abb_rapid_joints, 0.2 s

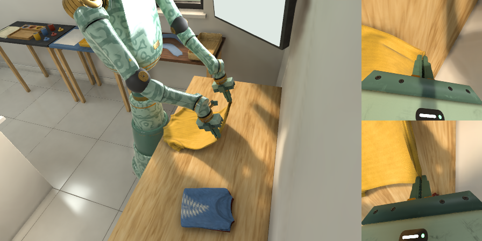R joints 37 18 -78 50 40 -42 -23, 485 -178 155, 41 4 -91, 91 -2 41, 4. L joints 26 -2 -35 40 15 -49 136, 485 98 153, 40 -5 -92, 92 2 40, 3. Torso joints 664. Base. Camera 637 -910 1015, -29 64 -71, 94 34 -9
T_ROB_R: MoveAbsJ [37.3,18.1,-78.2,50.4,39.9,-42.4,-22.7], vmax, fine, tool0;
T_ROB_R: g_MoveTo 3.5;
T_ROB_L: MoveAbsJ [25.9,-2.3,-34.8,40.4,15.5,-48.6,136.4], vmax, fine, tool0;
T_ROB_L: g_MoveTo 2.5;
Set_torso [663.8];
Set_base [0.0,0.0,0.0];

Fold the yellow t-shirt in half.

T_ROB_R: MoveAbsJ [37.3,18.1,-78.2,50.4,39.8,-42.5,-22.6], vmax, fine, tool0;
T_ROB_R: g_MoveTo 2.4;
T_ROB_L: MoveAbsJ [25.9,-2.3,-34.8,40.2,15.5,-48.5,136.4], vmax, fine, tool0;
T_ROB_L: g_MoveTo 1.7;
Set_base [0.1,0.0,0.0];
